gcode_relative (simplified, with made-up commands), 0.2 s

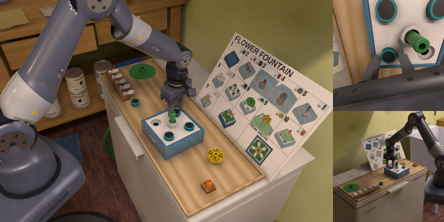R 523 -186 83, 0 0 -100, -99 17 0, 41. Base. Camera -121 -560 746, 63 40 -67, 54 -84 0

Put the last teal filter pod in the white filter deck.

G91 G1 X0.8 Y9.3 Z17.2
